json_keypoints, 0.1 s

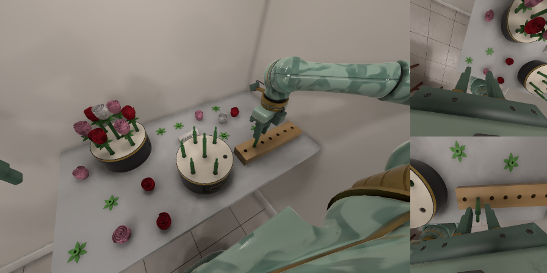R 379 -375 117, 1 0 -100, 18 -98 0, 28. L 410 210 274, 6 1 -100, 13 -99 0, 34. Base. Camera 160 -37 508, 57 -31 -76, -48 -88 0
{"right": {"points": [378.7, -375.1, 237.3, 375.1, -351.5, 117.3, 383.7, -398.5, 117.3]}, "left": {"points": [402.7, 208.3, 394.0, 413.7, 182.7, 274.2, 406.8, 236.7, 274.4]}, "base": [0.0, 0.0, 0.000]}

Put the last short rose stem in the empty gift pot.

{"right": {"points": [378.1, -374.7, 237.8, 376.5, -361.0, 117.8, 381.5, -388.3, 117.8]}, "base": [0.2, -0.1, 0.000]}
